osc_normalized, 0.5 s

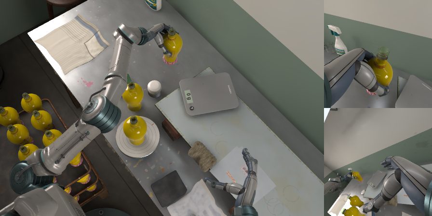R 541 -119 413, -1 94 -35, 100 1 -1, 93, tips 15 -23 116, 21 117 111, 4 118 115, -13 118 112, -28 113 89. L 749 394 253, 45 -57 -69, -79 -62 0, 80, tips 14 1 123, 21 -96 121, 3 -93 123, -13 -91 119, -28 -92 103. Camera 243 -202 1304, 26 34 -90, 80 -59 1

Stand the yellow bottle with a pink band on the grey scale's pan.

[0.000, 0.000, 0.000, 0.000, 0.000, 0.000, -1.00, 0.000, 0.000, 0.000, 0.000, 0.000, 0.000, 0.000, 0.000, 0.000, 0.000, 0.000, 0.000, 0.000, 0.000, 0.000, 0.163, -0.646, 0.224, 0.003, 0.004, -0.409, -0.42, 0.000, 0.000, 0.000, 0.000, 0.000, 0.000, 0.000, 0.000, 0.000, 0.000, 0.000, 0.000, 0.000, 0.000, 0.000]
